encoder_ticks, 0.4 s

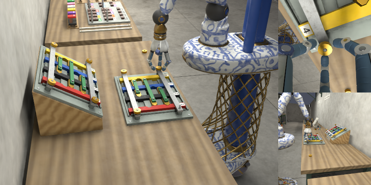R joints -40 26 -24 132 25 26 45, 376 108 58, 0 1 -100, 65 -76 -1, 37, tips 0 -26 146, 24 13 146, -22 13 146. Torso joints 586. Base. Camera 741 1559 784, -15 -85 -51, -98 18 0
1593,2338,1773,3553,2334,2347,2558,37,0,-26,146,24,13,146,-22,13,146,586,0,0,2048

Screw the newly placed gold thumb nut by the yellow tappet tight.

1741,2322,1938,3548,2176,2334,2075,39,0,-28,146,24,14,146,-23,14,146,586,0,0,2048
